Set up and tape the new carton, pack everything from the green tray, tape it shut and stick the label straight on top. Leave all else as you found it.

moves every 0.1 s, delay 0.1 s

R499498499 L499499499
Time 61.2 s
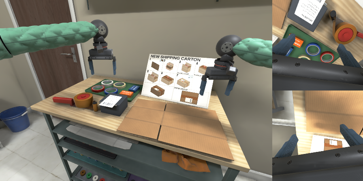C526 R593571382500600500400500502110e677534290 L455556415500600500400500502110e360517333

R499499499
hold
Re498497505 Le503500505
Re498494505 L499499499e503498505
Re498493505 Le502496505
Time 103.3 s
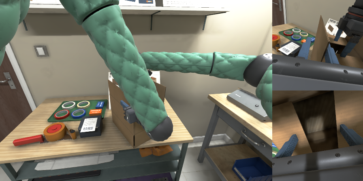C526 R499590411500600500554500416110e610531350 L487573373446507584584500554034e457458318

L500499498500500500466
hold
hold
R499501499
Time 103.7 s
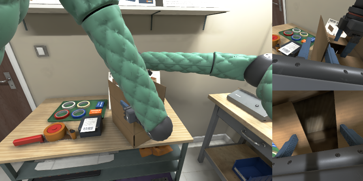C526 R499590411499600500554500416110e610531350 L487573373446507584584500554032e457458318

hold
hold
hold
hold
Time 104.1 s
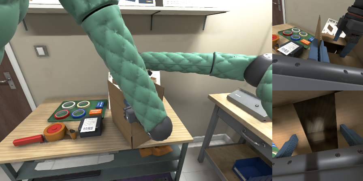C526 R498590410499600500554500416110e610531350 L488573373447507584585499553003e457458318

L503500501494499509500
L507500504489499517500
L509502506487499521500
L509503505487499521500
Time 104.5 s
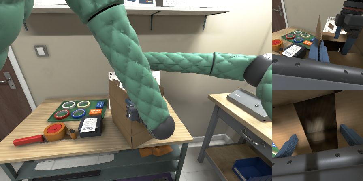C526 R499590410499600500554500416110e610531351 L490573375446507584584517552003e460458317

L508504505486499521500
R500497500500499500460 L508505505486499521500
R502476499500492500500 L508507505486499522500e510516515
R505454497500484499500 L507508504486499522500e505519520
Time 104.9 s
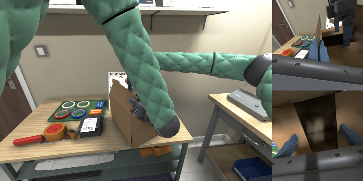C526 R499589411499600500555500417110e610531351 L494575378444506583574549546003e468459315

R506448496500478499500 L506509504487499521500
R507458494500474500500e503490496 L506509504487499521500
R509467494500468500500e505496497 L506510504486500521500e508520517
R511475494500463500500e505501498 L506511503486500521500e502522522
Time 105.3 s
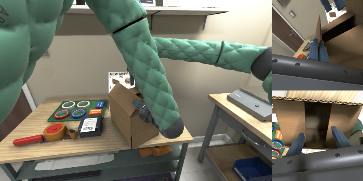C526 R502570409500600500580500440070e612524348 L498579380442505581554576535003e473463318

R509483495500462500500e506506499 L504512503487500521500e510519515
R510485495500461500500e507507499 L504510503488501519500e510517513
R512487494500461500500e508508499 L502506501492501512500e503514513
R513490495500461499500e508509499 Le500510510
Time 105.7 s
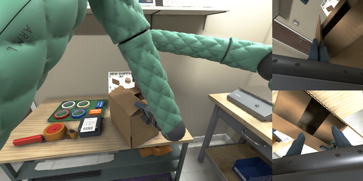C526 R507563407499600500600501492070e615524346 L500583381441503580531593520003e475469323

R515495496500461499500e509512499
R516500498500463500500e512515498
R513511498500473500500e511517499
R508520497500484500500e507518501
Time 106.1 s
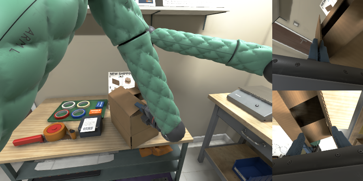C526 R514563406500600500589500545070e620527344 L500584381441503580530594519003e474470325

R497522493500492500500e502516503
R488519488
R480513484
R475511483
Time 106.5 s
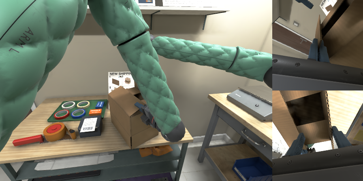C526 R512571403500600500584500554070e622531344 L499584381441503580530594519003e474470325

R474511491
R473514499
R475515509e477510513
R475515516e475509513
